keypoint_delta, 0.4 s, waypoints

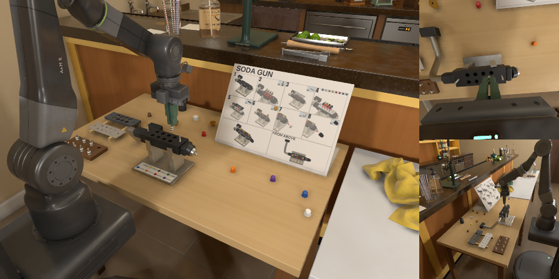R -126 461 839, -1 100 0, 85 1 -52, 4. Base. Camera 1416, -1 54 84, 100 2 0

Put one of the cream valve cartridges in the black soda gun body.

R505522498505500498497499503 B500500500
